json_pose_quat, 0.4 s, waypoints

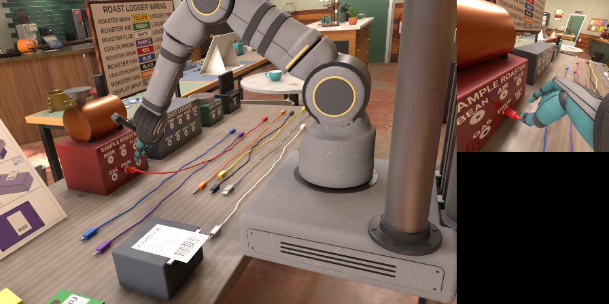R 600 -92 88, 59 6 -80, 10 -99 1, 15, tips 12 20 104, 13 59 106, 5 36 61. Base. Camera -48 617 448, 43 -82 -37, -90 -44 -8
{"arm": {"position": [0.600, -0.092, 0.088], "rotation": [0.013, -0.948, -0.050, -0.314], "gripper": 0.015, "thumb": [0.012, 0.020, 0.104], "index": [0.013, 0.059, 0.106], "middle": [0.005, 0.036, 0.061]}, "base": [0.000, 0.000, 0.000]}

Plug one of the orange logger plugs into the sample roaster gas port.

{"arm": {"position": [0.543, -0.118, 0.083], "rotation": [0.085, -0.912, -0.275, -0.293], "gripper": 0.014, "index": [0.013, 0.058, 0.106], "middle": [0.005, 0.036, 0.062]}}
